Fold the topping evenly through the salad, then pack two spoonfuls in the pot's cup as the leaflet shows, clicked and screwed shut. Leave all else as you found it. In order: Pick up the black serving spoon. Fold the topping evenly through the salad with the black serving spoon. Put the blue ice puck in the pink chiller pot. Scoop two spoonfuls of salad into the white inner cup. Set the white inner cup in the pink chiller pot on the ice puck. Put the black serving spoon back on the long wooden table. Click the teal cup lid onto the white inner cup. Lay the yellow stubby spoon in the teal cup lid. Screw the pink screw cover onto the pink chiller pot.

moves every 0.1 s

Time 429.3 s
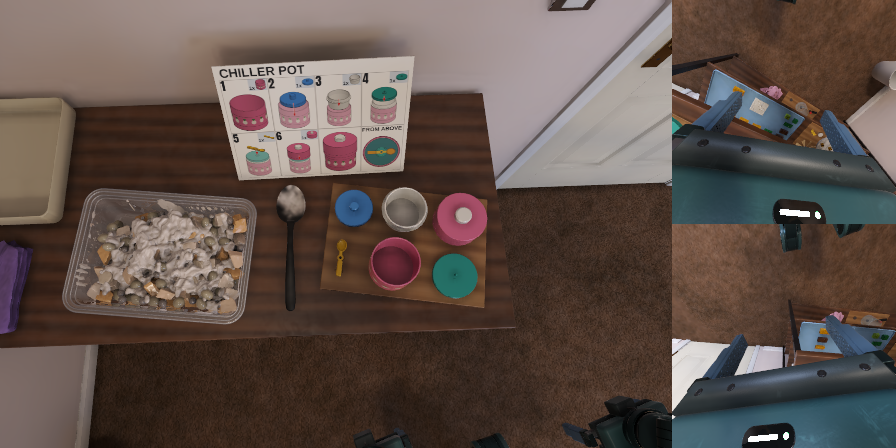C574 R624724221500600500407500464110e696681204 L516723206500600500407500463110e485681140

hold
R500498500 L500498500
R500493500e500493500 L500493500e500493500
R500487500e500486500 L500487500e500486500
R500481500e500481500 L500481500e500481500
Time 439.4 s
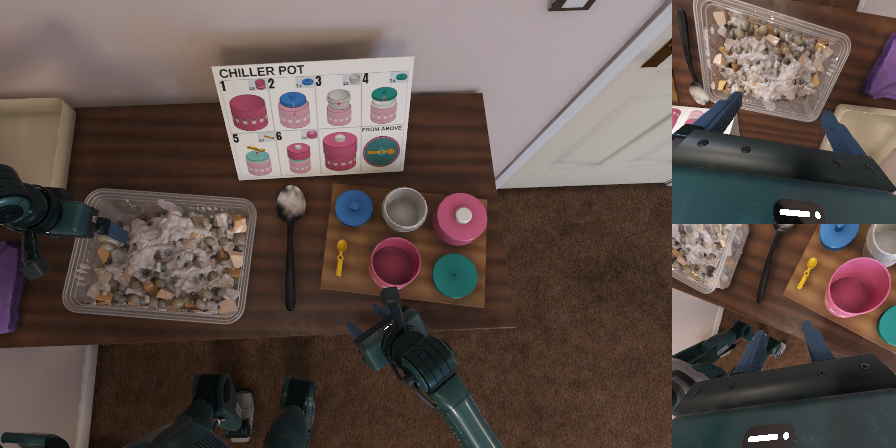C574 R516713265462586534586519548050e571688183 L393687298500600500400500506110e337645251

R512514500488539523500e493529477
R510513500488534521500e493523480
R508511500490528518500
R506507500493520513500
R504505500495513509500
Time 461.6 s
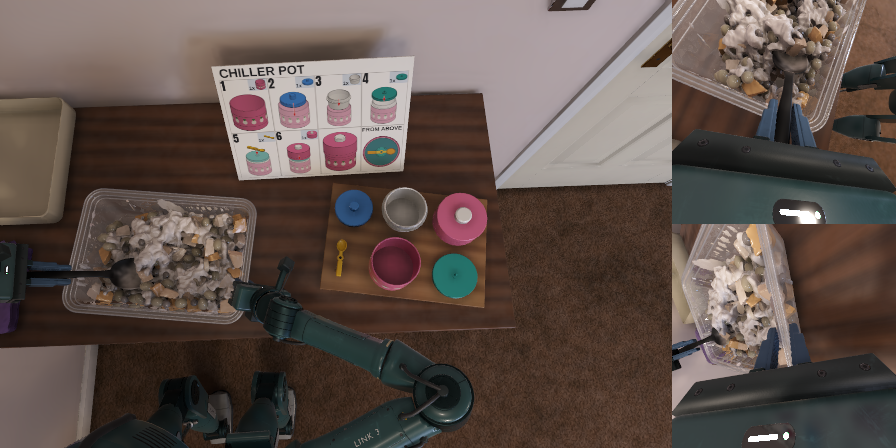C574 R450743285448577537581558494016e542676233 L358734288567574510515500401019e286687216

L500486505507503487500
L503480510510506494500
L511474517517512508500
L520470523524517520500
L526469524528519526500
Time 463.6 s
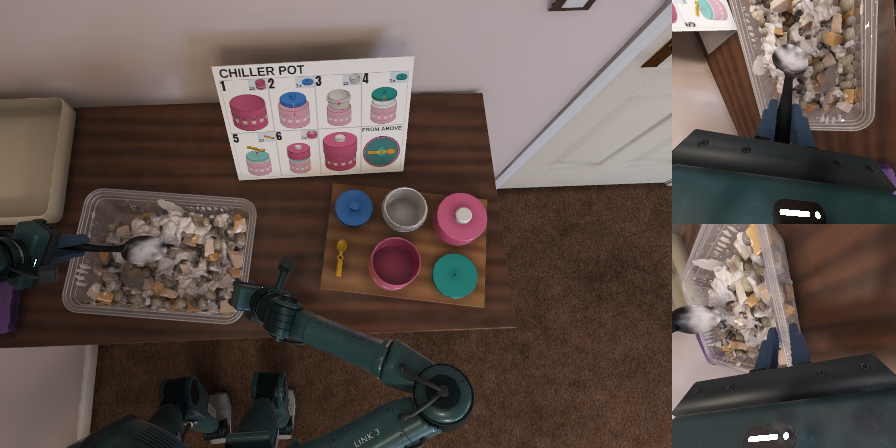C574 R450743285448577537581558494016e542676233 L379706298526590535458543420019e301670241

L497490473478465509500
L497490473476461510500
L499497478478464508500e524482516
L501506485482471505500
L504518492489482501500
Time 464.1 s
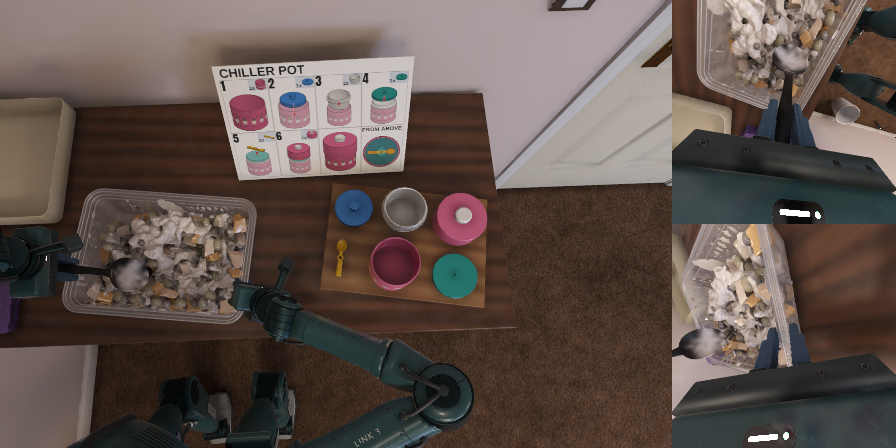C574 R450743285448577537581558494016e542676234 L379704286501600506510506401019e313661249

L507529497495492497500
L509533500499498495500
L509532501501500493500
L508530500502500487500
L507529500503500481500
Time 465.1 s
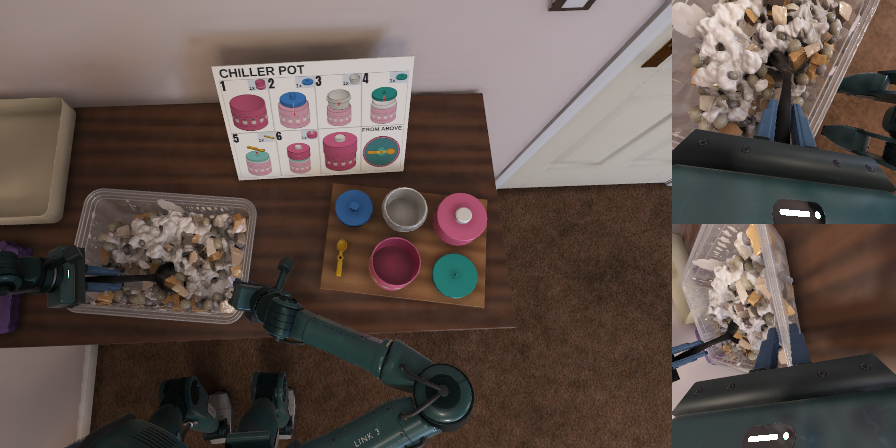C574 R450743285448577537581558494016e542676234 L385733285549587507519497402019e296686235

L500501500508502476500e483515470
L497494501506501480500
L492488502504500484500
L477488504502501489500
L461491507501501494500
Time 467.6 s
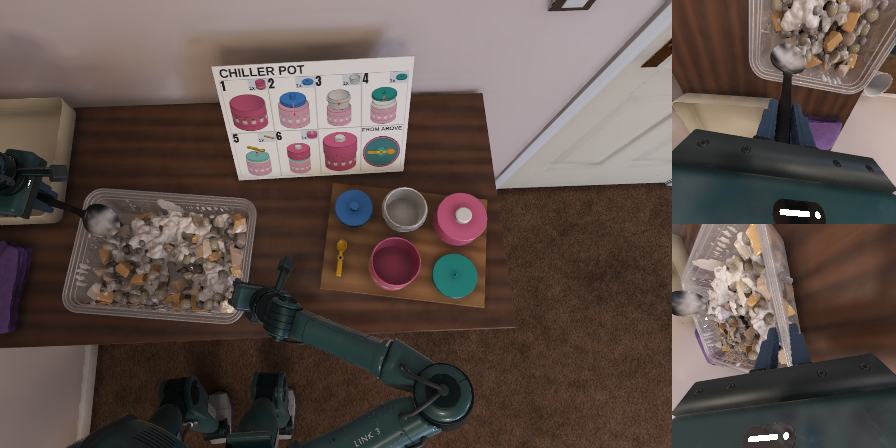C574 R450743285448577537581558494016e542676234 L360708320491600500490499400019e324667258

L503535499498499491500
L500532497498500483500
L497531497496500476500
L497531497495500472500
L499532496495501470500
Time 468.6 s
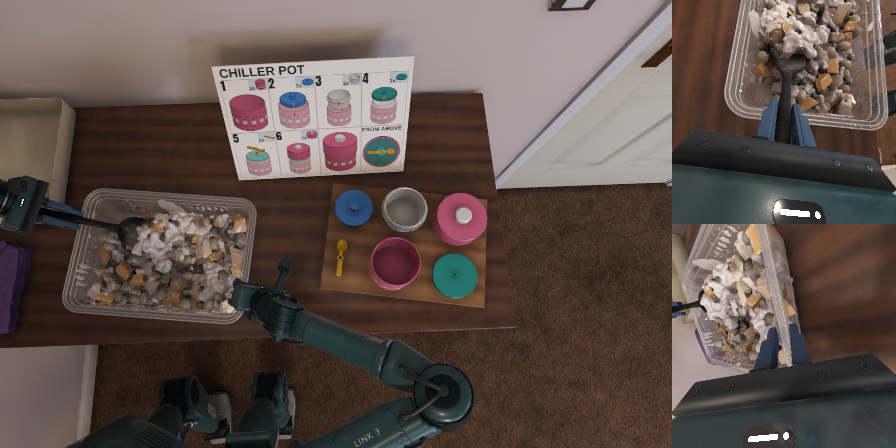C574 R450743285448577537581558494016e542676234 L359734318569572491485501401019e310695249

L499490493499498485500
L503490480499494491500
L507492467499491495500
L510493459500489497500
L513494455501488500500
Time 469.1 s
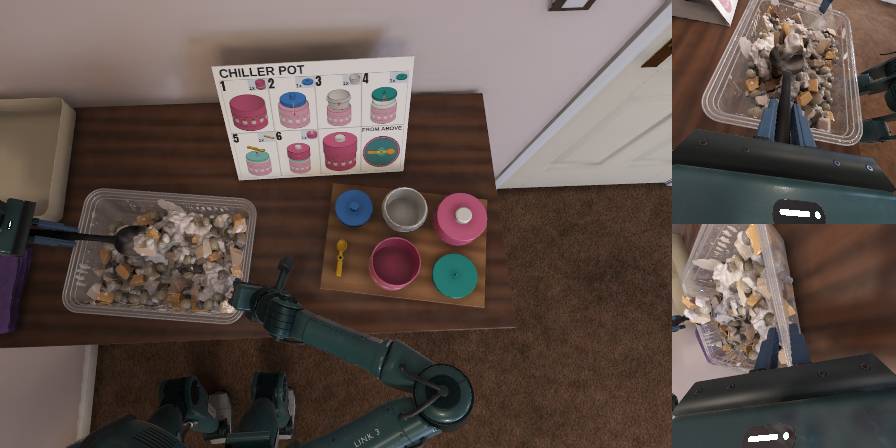C574 R450743285448577537581558494016e542676233 L361730306580560500499502400019e297699233

L515490459506492505500
L515481477516502514500
L514473495525512521500
L516469503529517525500
L519470502529518526500
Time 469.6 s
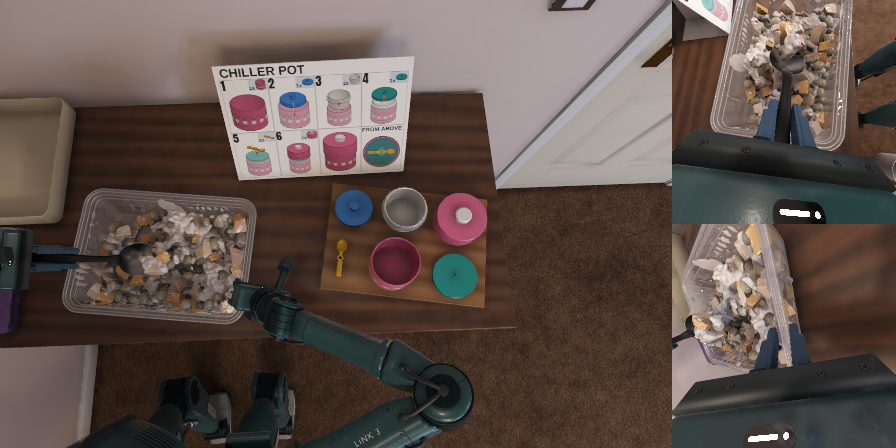C574 R450743285448577537581558494016e542676234 L370718295561577519485534407019e291691227

L521473499528517525500
L519479496524515521500
L515486495518511515500
L510492495511507510500
L505496497505503505500
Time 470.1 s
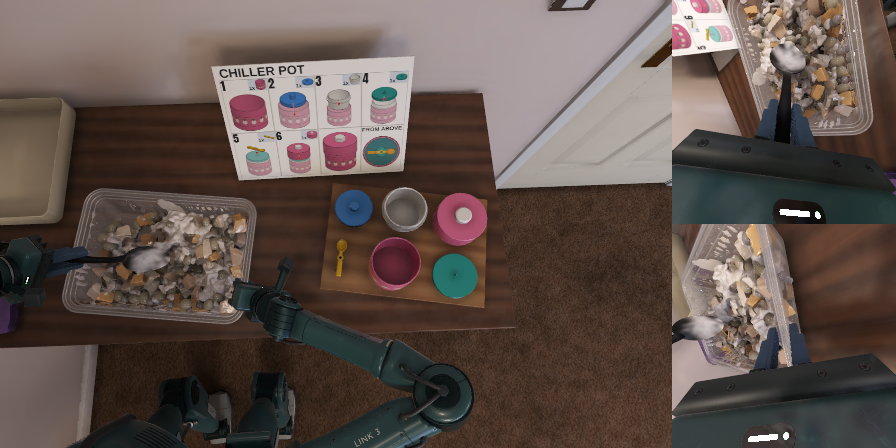C574 R450743285448577537581558494016e542676234 L379708293540583539451555432019e296684235

hold
hold
hold
L499497507496496502500
L499494515490490505500
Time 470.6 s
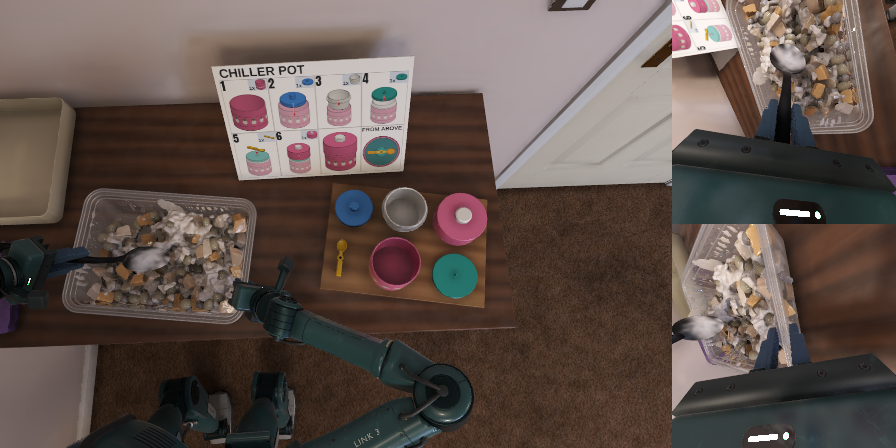C574 R450743285448577537581558494016e542676234 L379707294536585539449553432019e297683237

L501491526484484509500
L501489533481480512500
L501490535481480512500
L501492534482482510500
L501495533483482510500e551476526
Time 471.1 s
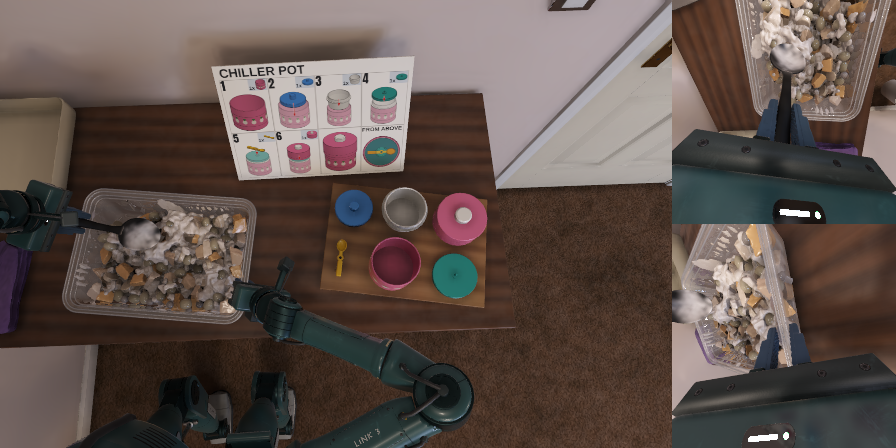C574 R450743285448577537581558494016e542676234 L380703311510599514470516406019e320673257

L503505529485484508500e548480520
L505517525487487504500e543494516
L507527515492492500500
L508532504497497497500
L507534498499499493500
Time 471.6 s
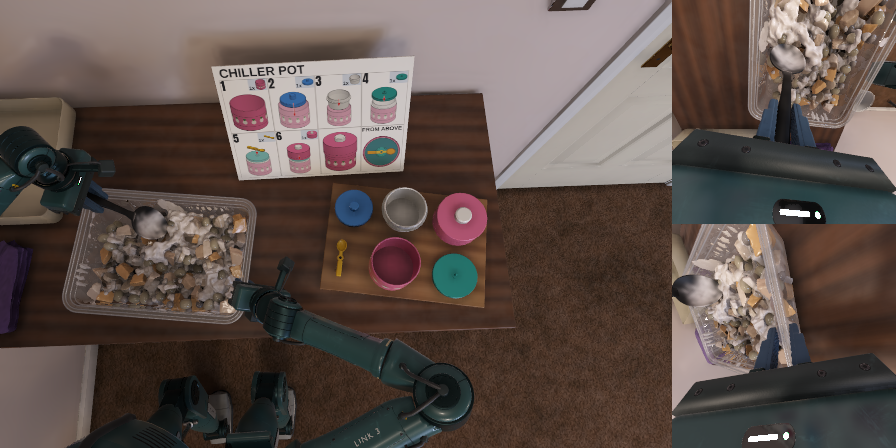C574 R450743285448577537581558494016e542676234 L383712321503600494489495401019e338671264

L507534497498500490500
L507532497498500484500
L506530496497499478500
L504527495497500475500
L506527495498501473500
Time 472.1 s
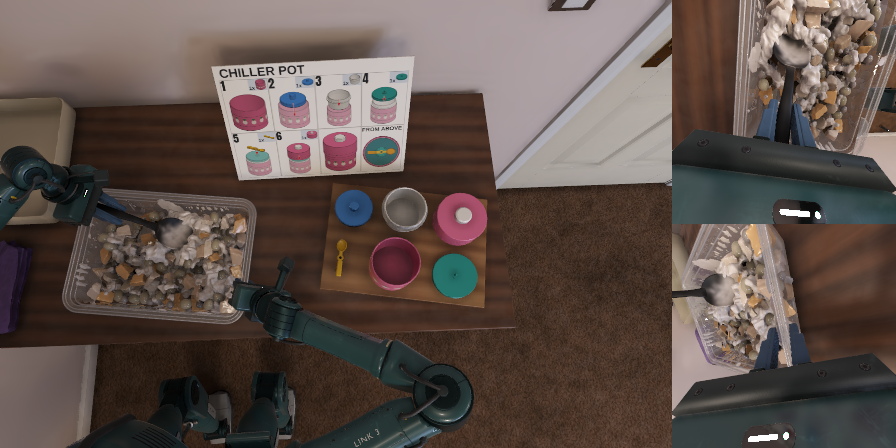C574 R450743285448577537581558494016e542676234 L385728319534593490487494401019e328686261

L505522496499502472500
L500513497500502473500
L499503498500502476500
L499497499500502479500
L493490499499500483500
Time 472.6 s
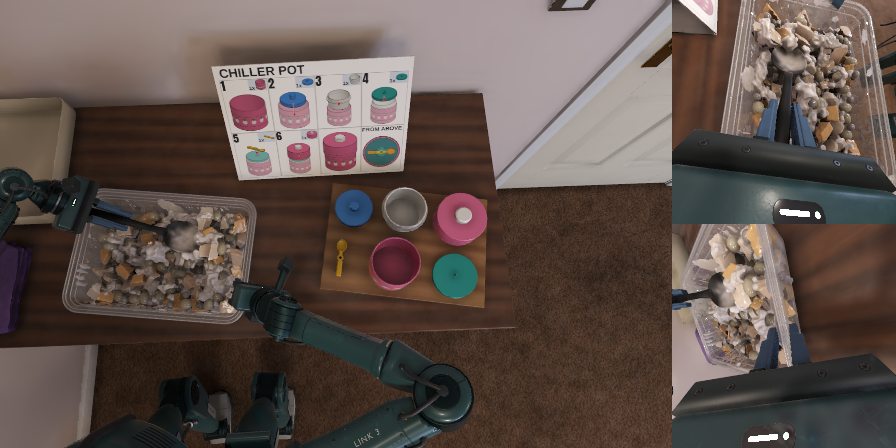C574 R450743285448577537581558494016e542676234 L386733318571569487482500402019e321700255

L483488497499497486500
L467491494499494492500
L453495491499492497500
L446497489500491499500
L446498489500491500500
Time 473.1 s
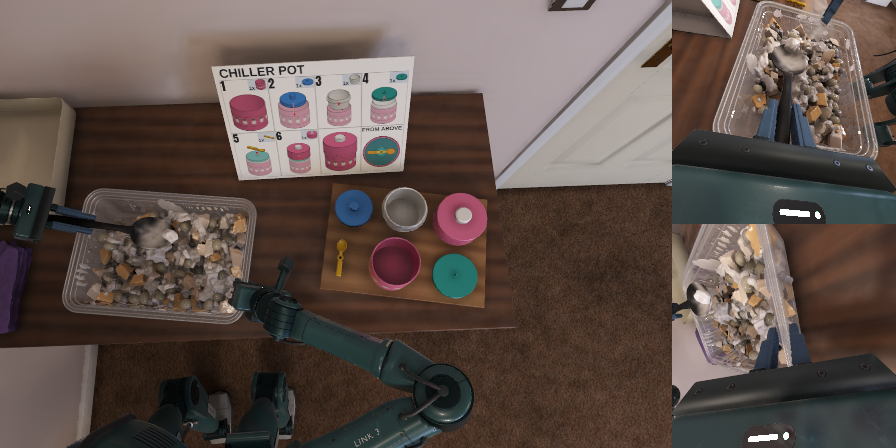C574 R450743285448577537581558494016e542676234 L366729314581558496494501400019e307702243

L447498490500491501500
L449496491501492502500
L465487497511500510500
L485477504522509519500
L504470507528515525500
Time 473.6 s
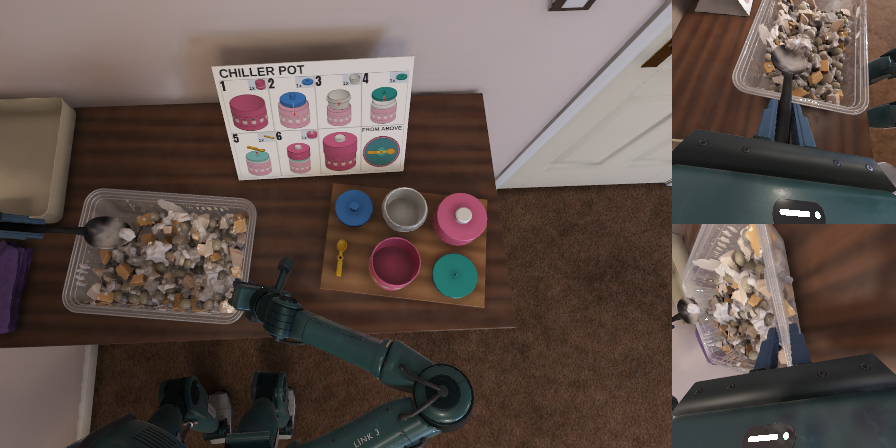C574 R450743285448577537581558494016e542676234 L345723312572569510496518402019e296697233

L514469505530518527500
L521471500530519528500
L523473495528517527500
L518475488512503527500
L511476482493485526500e517469526
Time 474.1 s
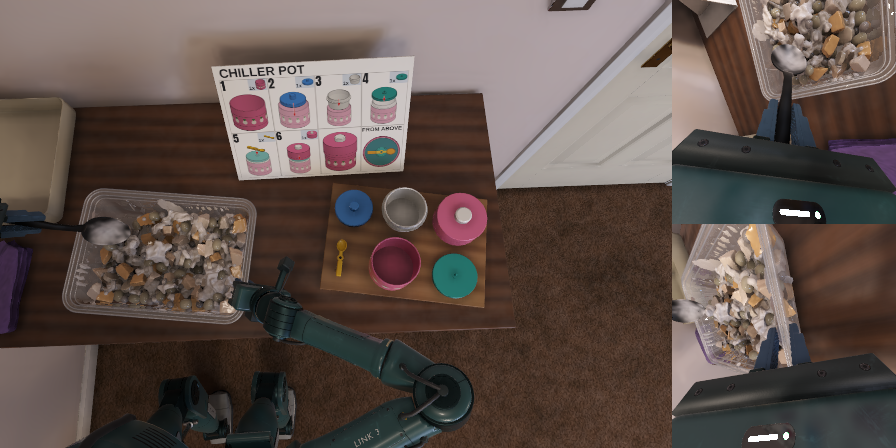C574 R450743285448577537581558494016e542676234 L355708310534589532454545423019e296687235

L506479485480472524500e531463537
L502484490475466521500e539455538
L501496495477469516500e535461528
L502508499483476510500e527473518
L503522500490486503500e513488508
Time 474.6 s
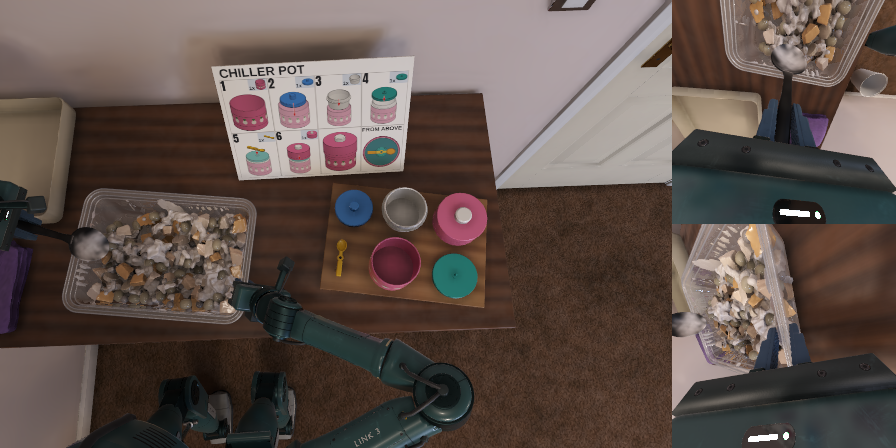C574 R450743285448577537581558494016e542676234 L357702305493600503489502401019e313667251

L503531500496495498500e501501501
L503534500498499493500e492512496
L503533499499500489500
L501530499499500482500
L500527499499500476500
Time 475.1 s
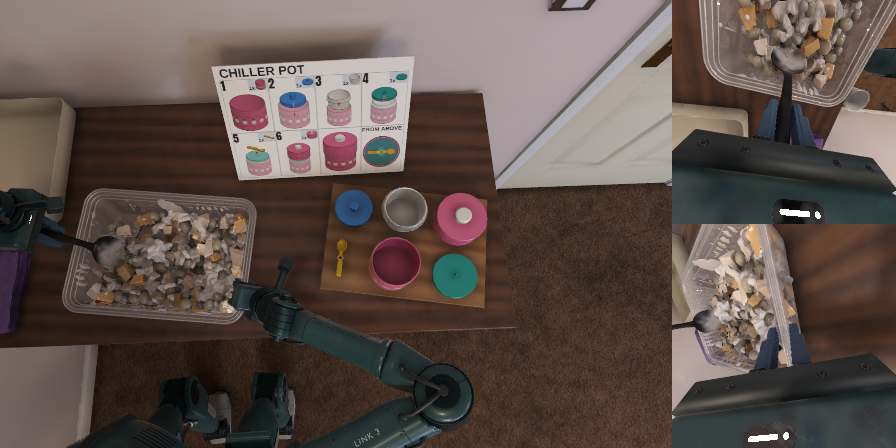C574 R450743285448577537581558494016e542676234 L359720305508600494497495400019e309674249

L501527500498500473500
L504529500498500472500
L505526500500501472500
L503520498502502472500
L501510499503503473500
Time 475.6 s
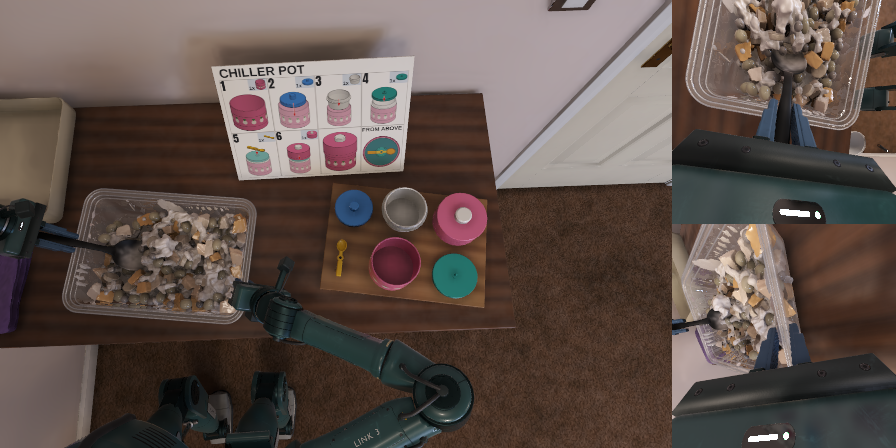C574 R450743285448577537581558494016e542676233 L359733305551586493494495400019e300689239

L500501500503503476500
L500492501502502480500
L500485502503501486500
L507476507512505499500
L517468511522509512500
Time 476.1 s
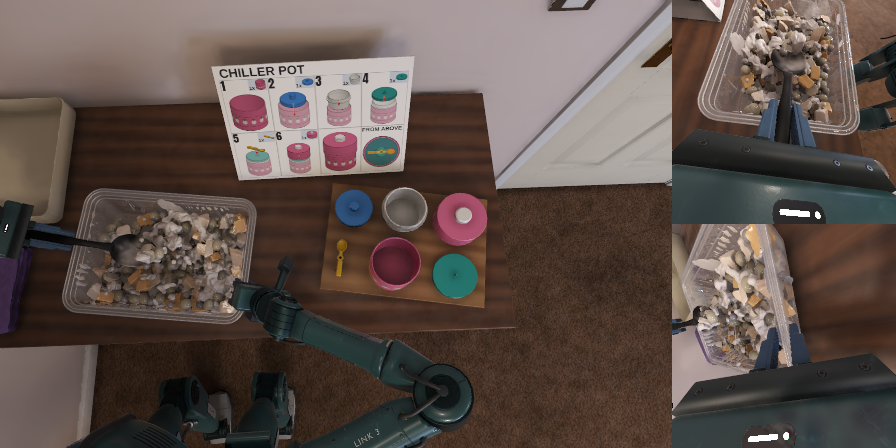C574 R450743285448577537581558494016e542676233 L360728306575566496487509401019e298694236

L526464511529512521500
L530465507533512525500
L531470502532511524500
L529476498528510521500
L523483497521508516500
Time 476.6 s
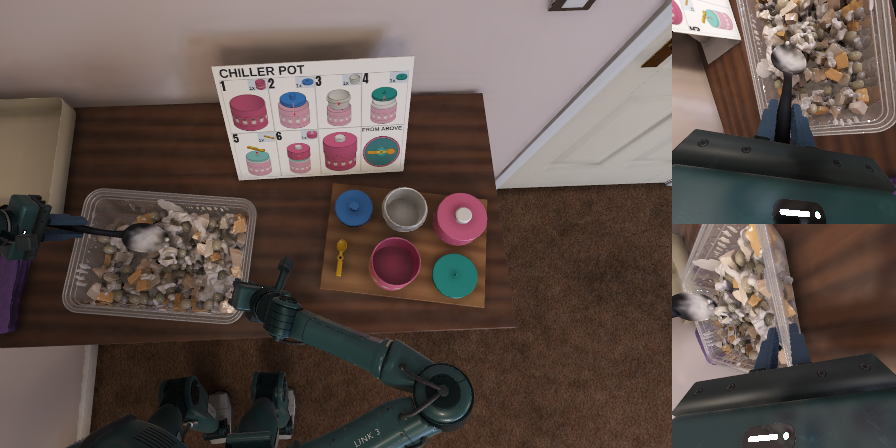C574 R450743285448577537581558494016e542676234 L376711309544585528455548425019e300681241

L516490497514506511500
L508496498507503505500
hold
L500499500
L499500500500500500500
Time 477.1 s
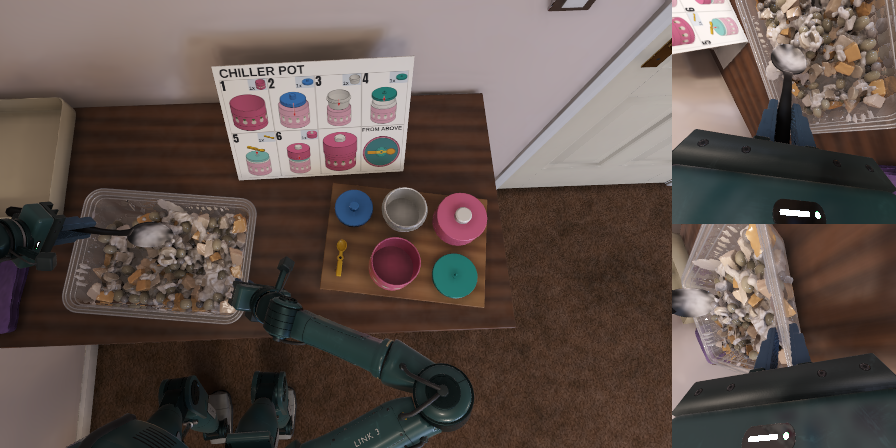C574 R450743285448577537581558494016e542676234 L380708308537585537446553434019e302679243

L500500500
hold
hold
hold
hold
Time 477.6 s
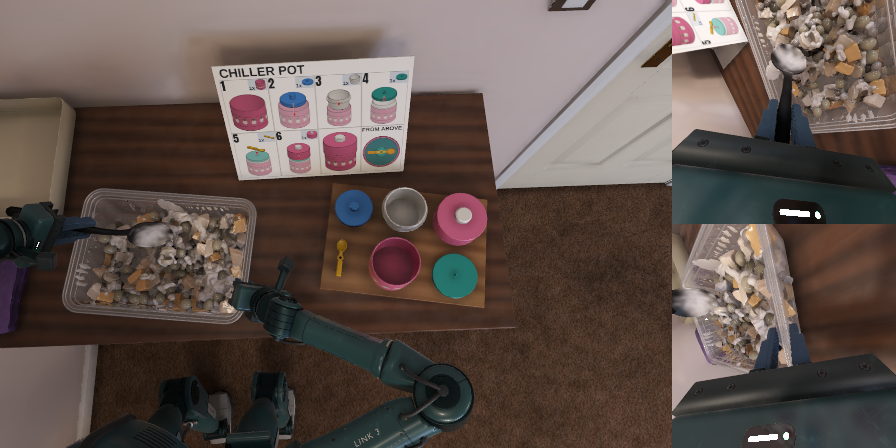C574 R450743285448577537581558494016e542676234 L380708308537585537446552434019e302679243

hold
hold
hold
L501498493497494502500
L504496484493486503500
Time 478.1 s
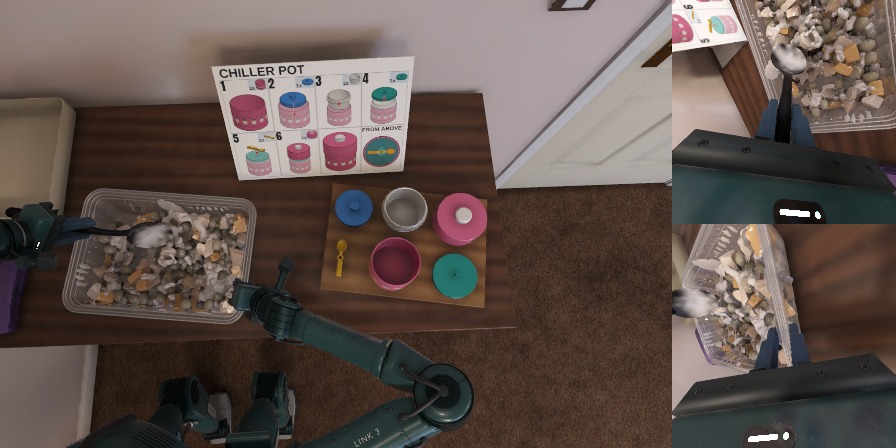C574 R450743285448577537581558494016e542676234 L380708307535586537448551432019e302678243

L508494476487478505500
L511493470483471507500
L515491466479464508500
L517490465477460509500
L517495470478463508500e535480520
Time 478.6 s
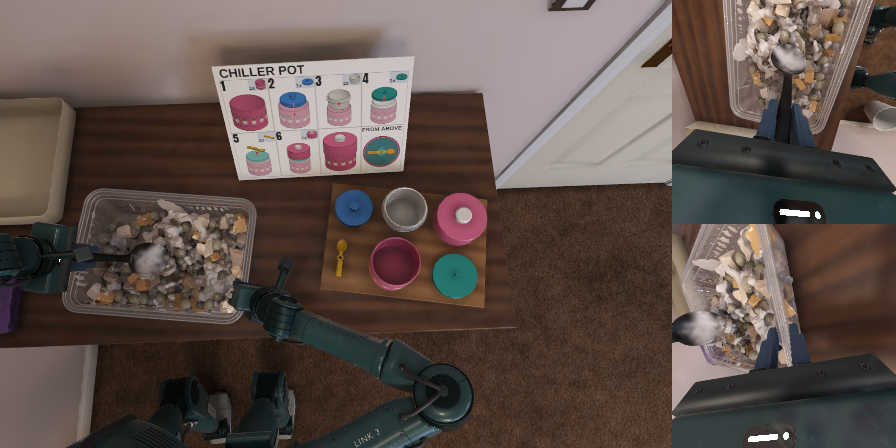C574 R450743285448577537581558494016e542676234 L388704291507598517493517402019e316667254

L516503477482470505500e527489514
L513515487489480501500
L512526495495490498500
L511532500498496495500
L509534501500499493500
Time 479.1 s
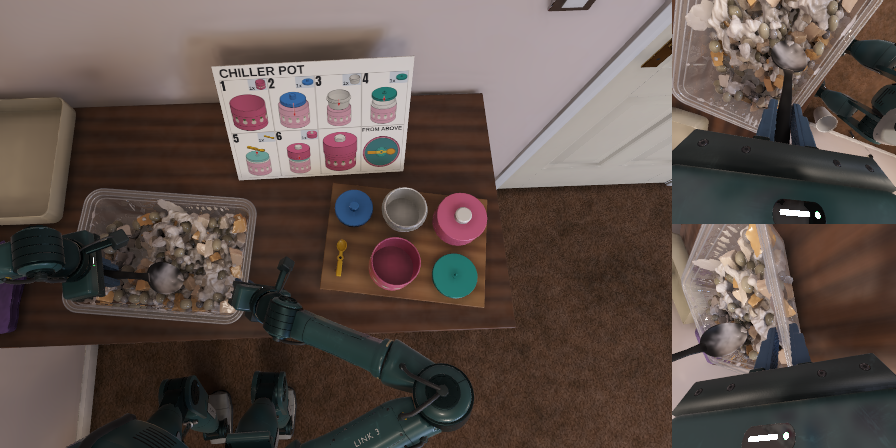C574 R450743285448577537581558494016e542676234 L395713284504600499526498403019e324669258

L505533501503500487500
L502532500505501480500
L499533500507500474500
L499531499507500470500
L499527498507501468500
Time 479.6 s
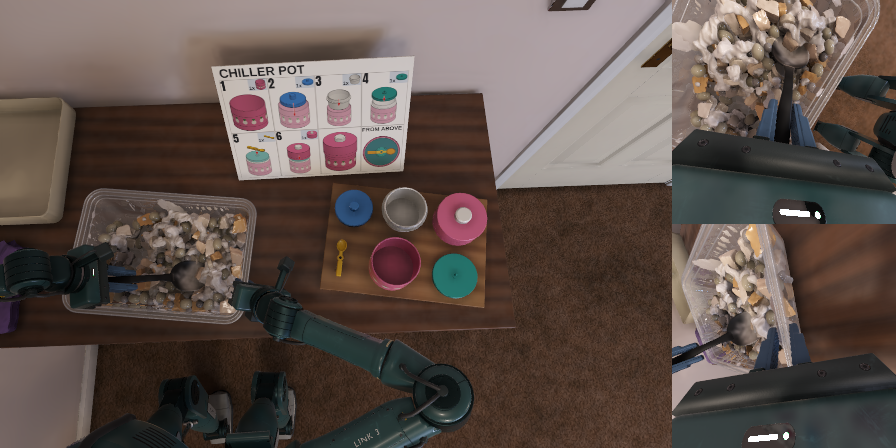C574 R450743285448577537581558494016e542676233 L396730284542591507524497403019e306687247

L497519499508501469500
L495509498507500473500
L492501498506500478500
L486492497504499485500
L480485497502499491500
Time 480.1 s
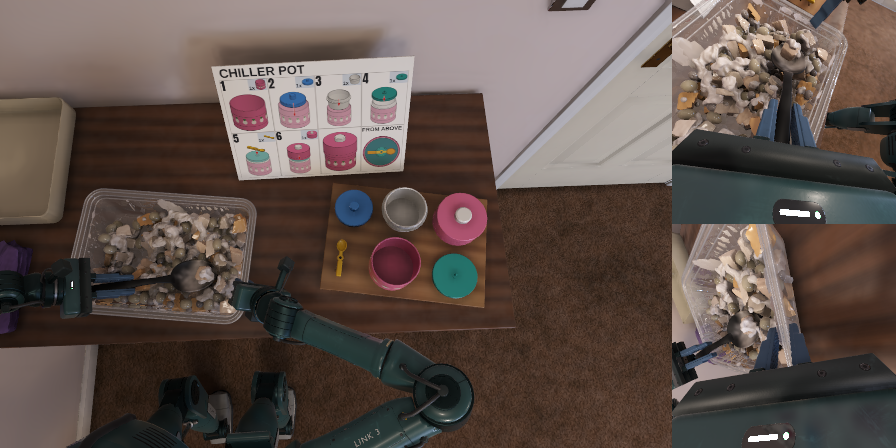C574 R450743285448577537581558494016e542676233 L391734283577562516523498403019e292698225

L474483499501501495500
L468486504
L459492514500503499500e493490488
L453497522500504500500e497494495
L450499526500504500500
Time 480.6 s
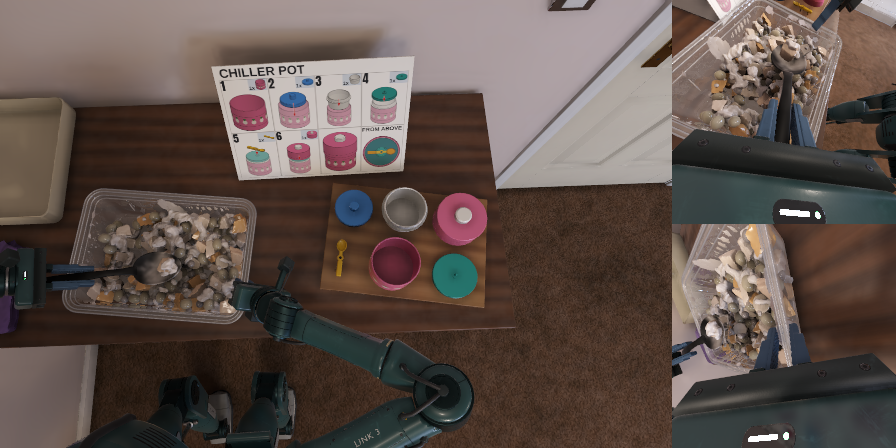C574 R450743285448577537581558494016e542676234 L371728289580559514519498402019e288694217

L450501526500504500500
L450501526500504501500
L452498526502505503500
L465490525510509510500
L481481522519513518500
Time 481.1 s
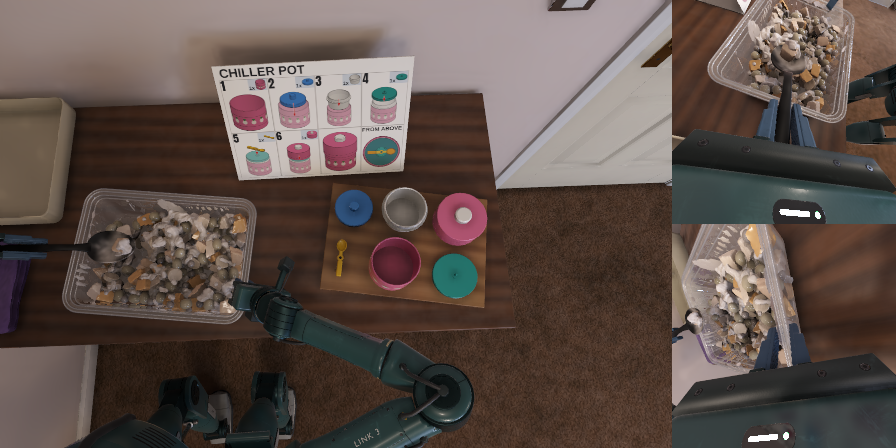C574 R450743285448577537581558494016e542676233 L346726302577563509508505400019e290695224

L499474516525516524500
L512470509529518527500
L520471501531519528500
L523473495528517526500
L522477485516506523500
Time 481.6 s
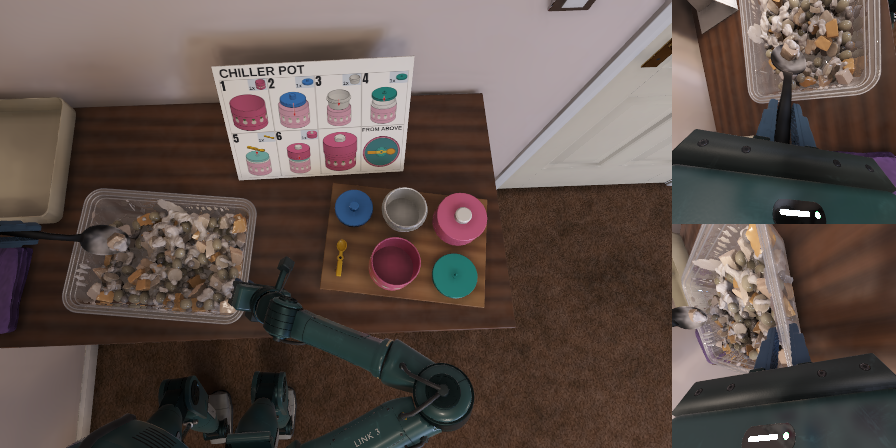C574 R450743285448577537581558494016e542676234 L352711306545585529463547420019e291686228

L519482475502493520500e505480511
L516485468487477516500e514476522
L514487466477464512500
L513490469475461510500e527475533
L512494475477465509500e525468525
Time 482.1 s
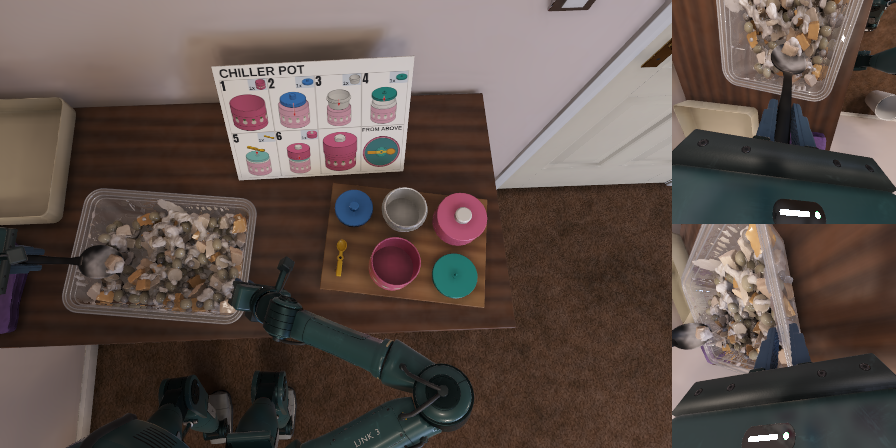C574 R450743285448577537581558494016e542676234 L362703290507598516493516402019e300674240

L512507484483474505500e517477515
L511521492489483500500e508497508
L511530497495492497500
L510532500499498495500
L509531501502500491500
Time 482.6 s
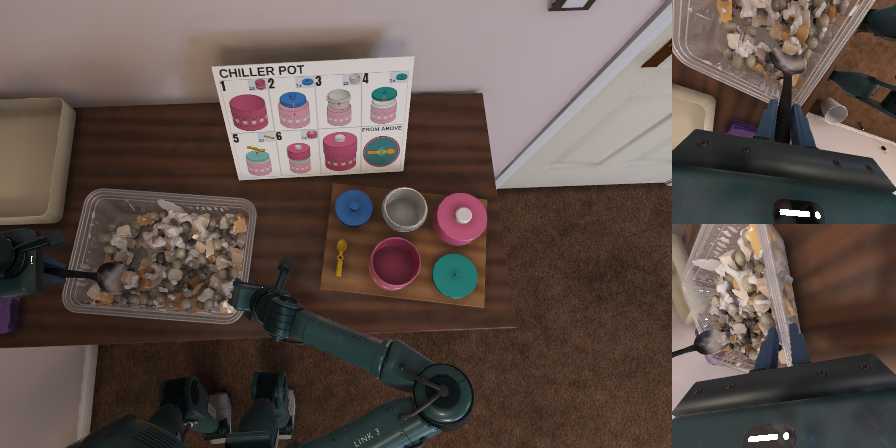C574 R450743285448577537581558494016e542676234 L368714285504600499521498402019e304672244

L509531501502500488500
L508529501503500484500
L508526502504500479500
L509526501504500476500
L509525502504500476500
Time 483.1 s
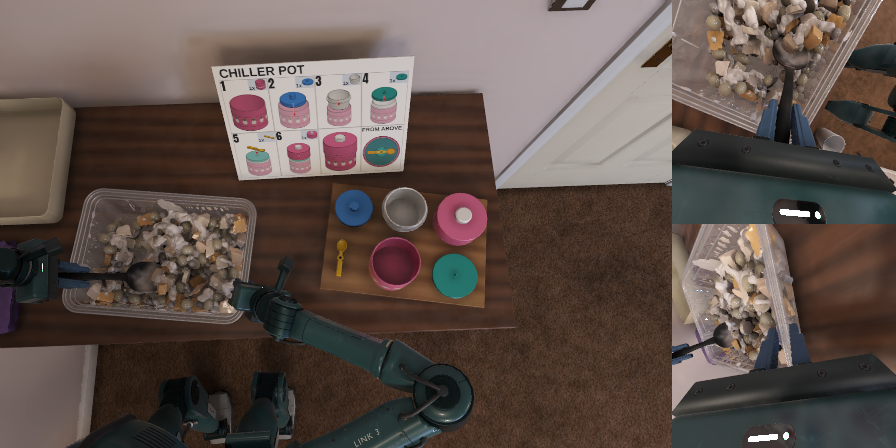C574 R450743285448577537581558494016e542676233 L372729286536593504520496402019e295684235

L506517501505500476500
L502510499506500475500
L499502499506500477500
L499496500505500480500
L500488503506502485500
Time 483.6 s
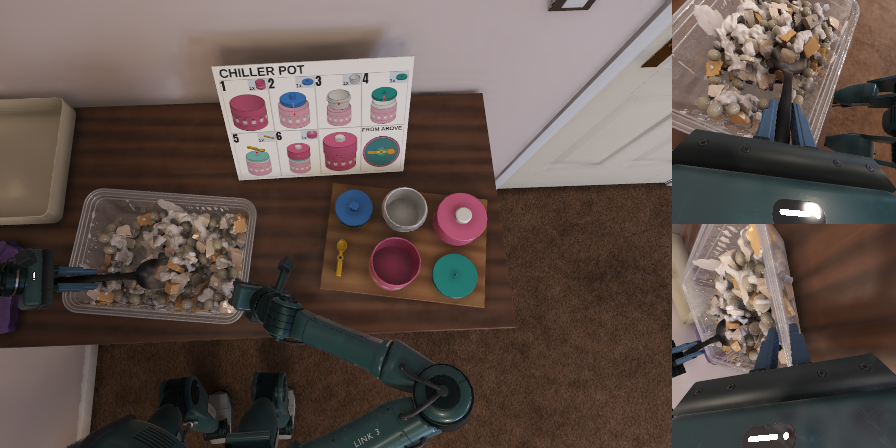C574 R450743285448577537581558494016e542676233 L373733286571569512518498402019e288693220

L501481506509506493500
L507475511516512507500
L515471516523517519500
L522468515527519526500
L525468512528520527500
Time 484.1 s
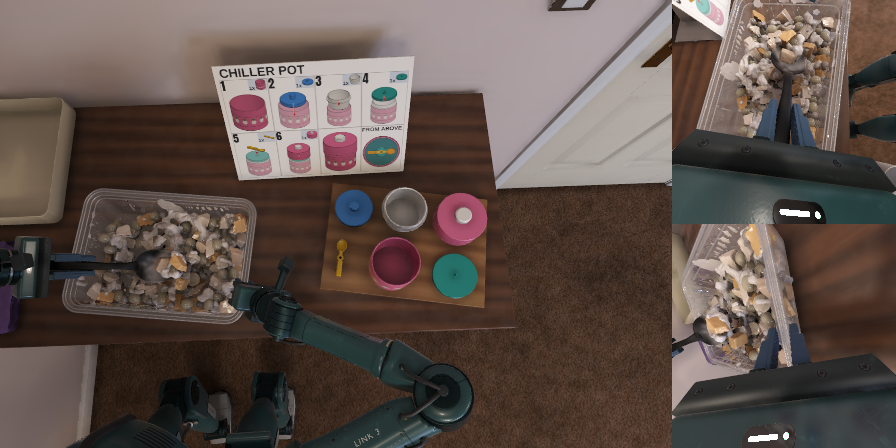C574 R450743285448577537581558494016e542676234 L379719292561577519490531406019e292689229

L527471507527519525500
L526476502524516523500
L521484499518512517500
L515490499511508511500
L507495499505504505500
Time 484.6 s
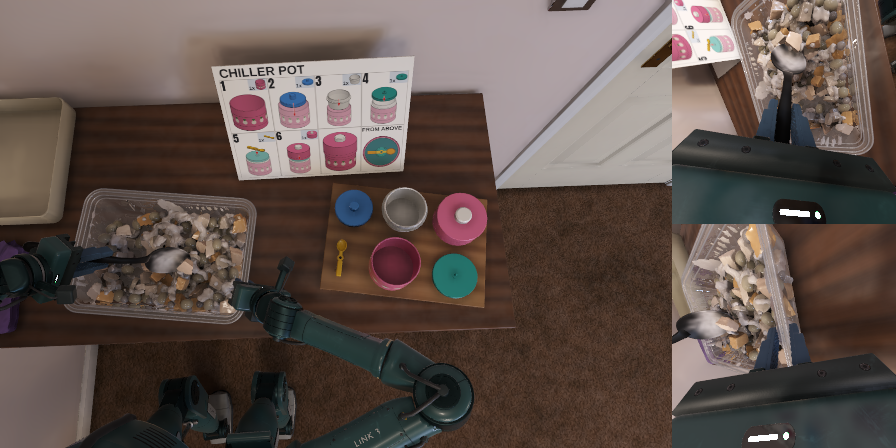C574 R450743285448577537581558494016e542676234 L391708293537585537451552431019e303679244

hold
hold
hold
L500500500500500500500
hold
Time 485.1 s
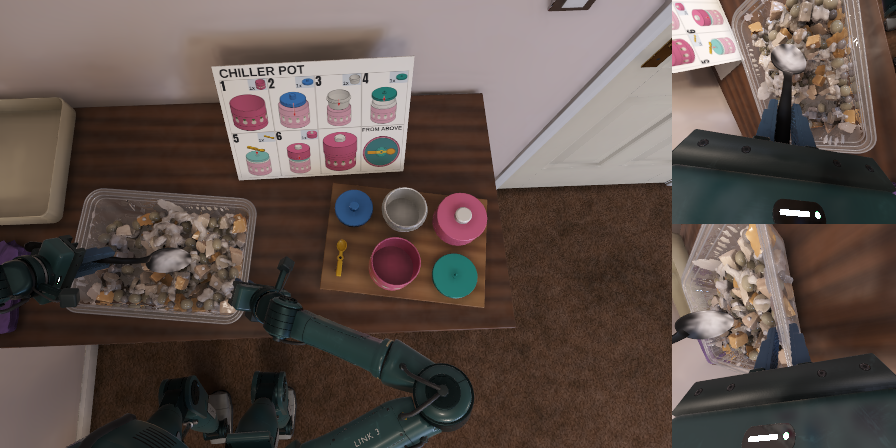C574 R450743285448577537581558494016e542676234 L392708293537585538449553432019e304679245

L500499504498498501500
L500496510494494504500
L500492520488488507500e527481522
L501489530482481510500
L501489534481479512500
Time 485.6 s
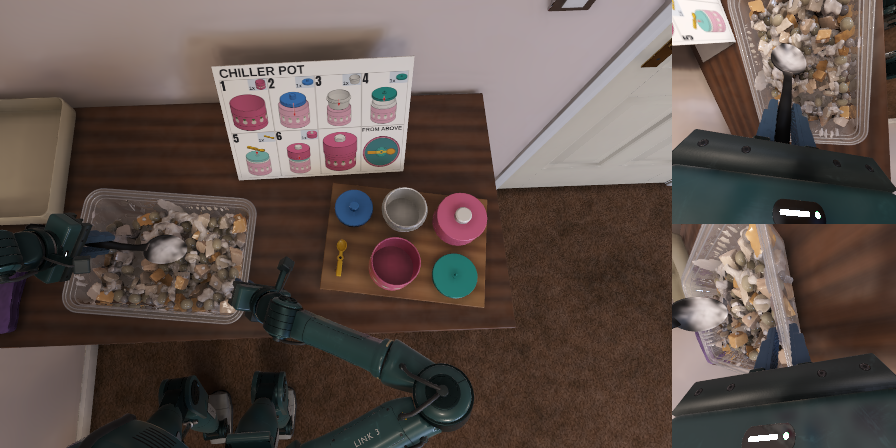C574 R450743285448577537581558494016e542676234 L392705302522594527459534416019e315672254

L501491534482481511500
L500493533484482510500
L501500529485484508500
L505514523488487505500
L507526515491491501500
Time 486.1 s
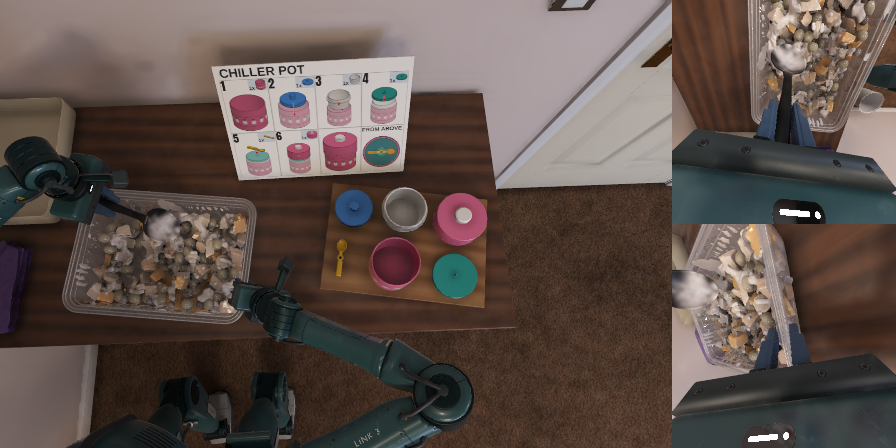C574 R450743285448577537581558494016e542676234 L393705318502600500485500401019e342666265

L508531506496496497500
L507533499498499494500
L505533496498500489500
L504532496497500483500
L501531495497500476500
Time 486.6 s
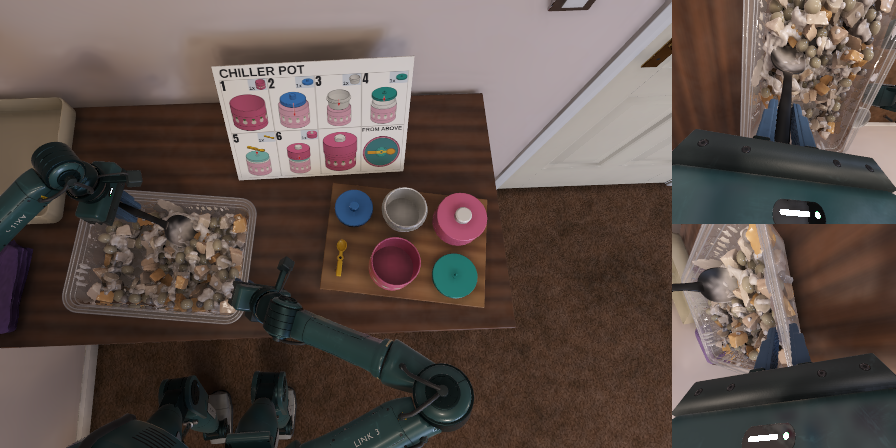C574 R450743285448577537581558494016e542676234 L396721319517598493489495401019e339677265

L501532494496501471500
L500529494496502468500
L502523494497503466500
L500516496498503467500
L496506499499502472500
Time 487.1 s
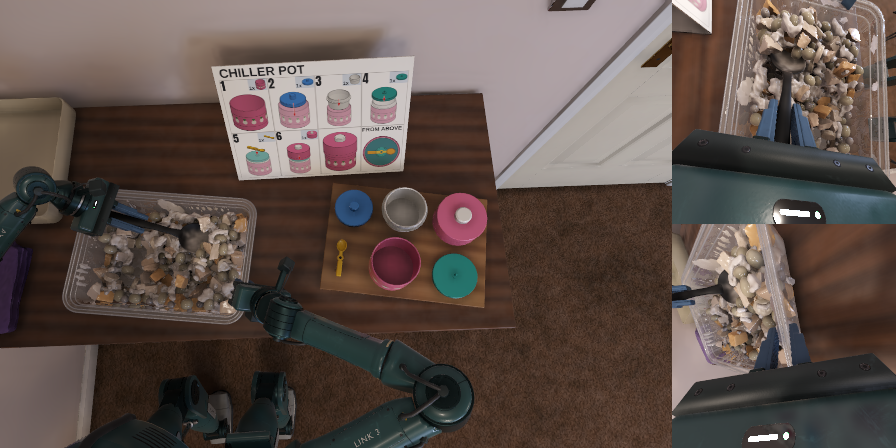C574 R450743285448577537581558494016e542676233 L395735317566574488484498401019e324699257

L489496502499501480500
L483488503499500487500
L477483504499499493500
L470484498499497497500
L461489485500495499500
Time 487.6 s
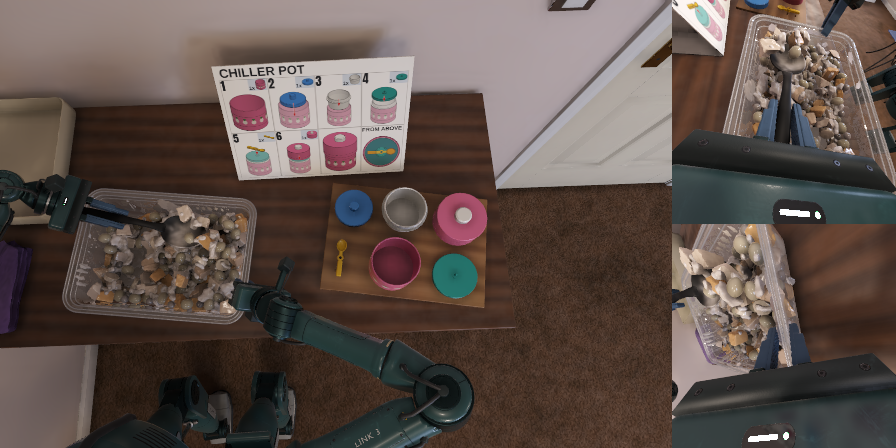C574 R450743285448577537581558494016e542676233 L384729317581558488485500401019e318702252

L455495473500492500500
L452499467499491500500
L451500464499490500500
L451500463500490500500
L458495469505495505500
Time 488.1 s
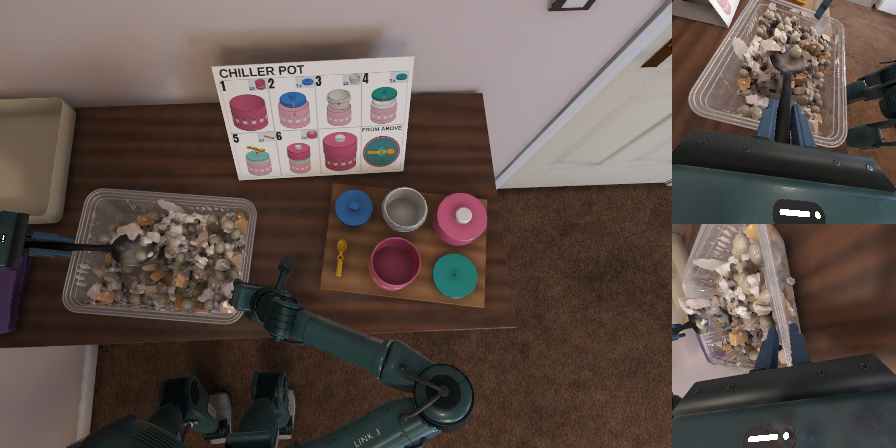C574 R450743285448577537581558494016e542676233 L358728300581558503503501400019e293701226

L474485483515503514500e482478474
L493476496523511521500
L508471503528516525500
L517470503530519526500
L522471499531519527500
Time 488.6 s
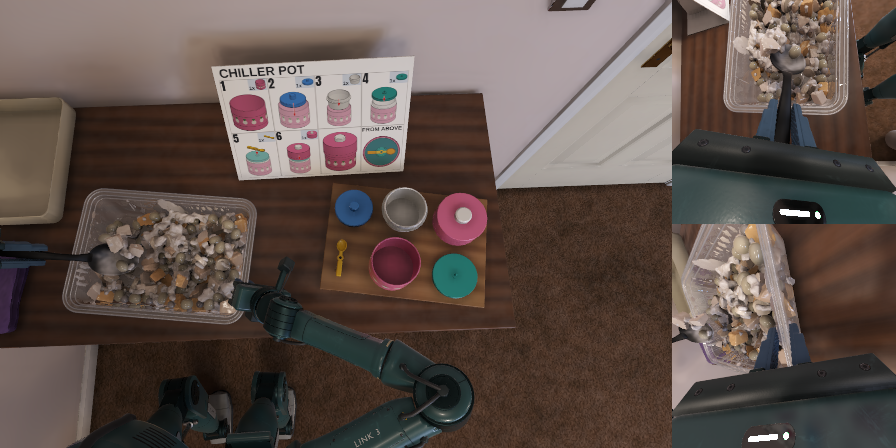C574 R450743285448577537581558494016e542676234 L355715296556581520475539412019e289691222

L522474503521513526500
L520477518503500524500
L515481532490487521500
L509485538484481516500
L505489539481479512500e553472548
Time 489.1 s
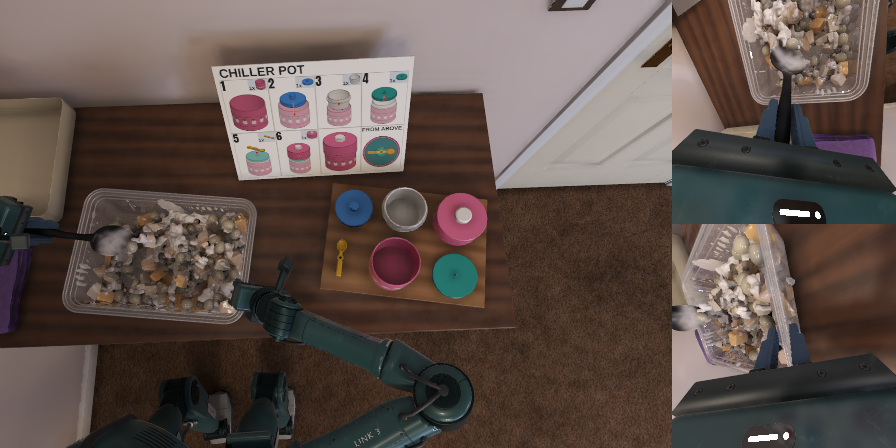C574 R450743285448577537581558494016e542676234 L365704307517596521462526411019e306681247

L505497537481480510500e552466537
L506506534483482508500e551469529
L506514527488485505500e542485520
L507525514493491500500
L508533504497497496500
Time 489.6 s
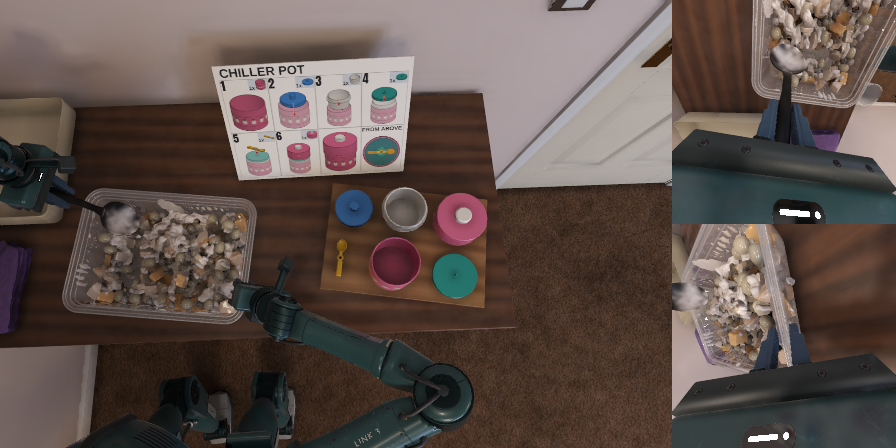C574 R450743285448577537581558494016e542676234 L368708322502600497488497401019e330671261

L509535499498499494500
L508532497498499490500
L506528496498500484500
L506526496497500479500
L509527496496500476500
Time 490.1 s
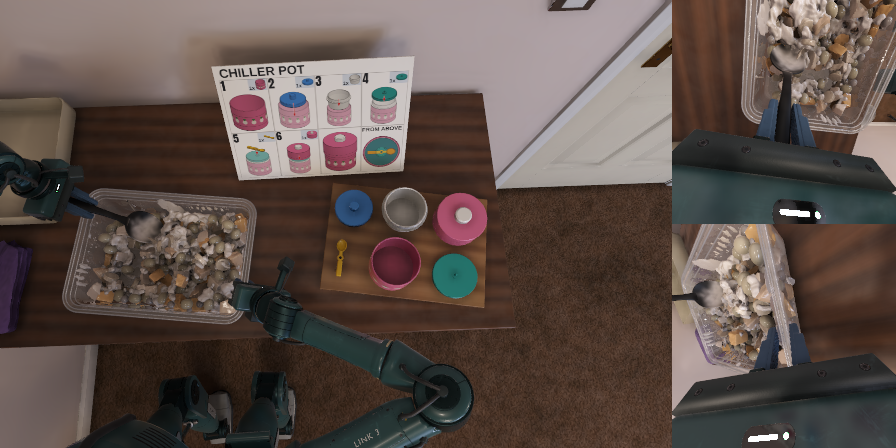C574 R450743285448577537581558494016e542676233 L371724321524597493489496401019e324683259

L510526495496501475500
L507522495497502473500
L504515496498502473500
L502508497499503473500
L502499498500503476500
